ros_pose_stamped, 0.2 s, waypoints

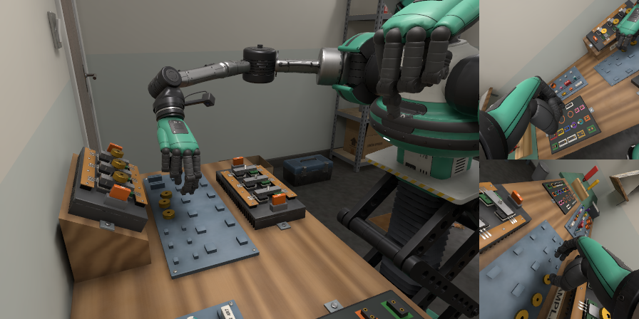R 617 -93 91, 15 4 -99, -15 99 2, 37, tips 15 21 124, 23 73 125, 7 73 125, -10 40 66, -21 39 59. L 431 243 305, 0 0 -100, -100 1 0, 0, tips 21 -44 81, 17 -48 125, 6 -43 74, -10 -40 66, -22 -38 60. Base. Camera 736 500 387, -36 -85 -38, -92 39 0
right_pose: {position: {x: 0.6173, y: -0.0927, z: 0.0911}, orientation: {x: -0.074, y: 0.994, z: 0.015, w: 0.078}}
right_gripper: {position: 0.0372}
right_thumb: {thumb_x: 0.0151, thumb_y: 0.0207, thumb_z: 0.1240}
right_index: {index_x: 0.0235, index_y: 0.0727, index_z: 0.1253}
right_middle: {middle_x: 0.0066, middle_y: 0.0732, middle_z: 0.1249}
right_ring: {ring_x: -0.0095, ring_y: 0.0403, ring_z: 0.0659}
right_little: {little_x: -0.0211, little_y: 0.0389, little_z: 0.0595}
left_pose: {position: {x: 0.4314, y: 0.2427, z: 0.3055}, orientation: {x: -0.702, y: 0.712, z: -0.001, w: 0.001}}
left_gripper: {position: 0.0000}
left_thumb: {thumb_x: 0.0208, thumb_y: -0.0437, thumb_z: 0.0806}
left_index: {index_x: 0.0172, index_y: -0.0479, index_z: 0.1246}
left_middle: {middle_x: 0.0061, middle_y: -0.0433, middle_z: 0.0741}
left_ring: {ring_x: -0.0099, ring_y: -0.0400, ring_z: 0.0665}
left_little: {little_x: -0.0224, little_y: -0.0384, little_z: 0.0600}
base: {forward: 0.0000, left: 0.0000, turn_left: 0.000}

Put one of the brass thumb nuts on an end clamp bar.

right_pose: {position: {x: 0.6450, y: -0.1028, z: 0.0656}, orientation: {x: -0.080, y: 0.993, z: 0.014, w: 0.080}}
right_thumb: {thumb_x: 0.0153, thumb_y: 0.0205, thumb_z: 0.1240}
right_index: {index_x: 0.0235, index_y: 0.0728, index_z: 0.1252}
right_ring: {ring_x: -0.0095, ring_y: 0.0402, ring_z: 0.0654}
right_little: {little_x: -0.0206, little_y: 0.0390, little_z: 0.0588}
left_pose: {position: {x: 0.4311, y: 0.2428, z: 0.3056}, orientation: {x: -0.702, y: 0.712, z: -0.001, w: 0.001}}
left_thumb: {thumb_x: 0.0212, thumb_y: -0.0438, thumb_z: 0.0805}
left_index: {index_x: 0.0170, index_y: -0.0480, index_z: 0.1247}
left_middle: {middle_x: 0.0061, middle_y: -0.0433, middle_z: 0.0740}
left_ring: {ring_x: -0.0099, ring_y: -0.0400, ring_z: 0.0664}
left_little: {little_x: -0.0224, little_y: -0.0384, little_z: 0.0599}
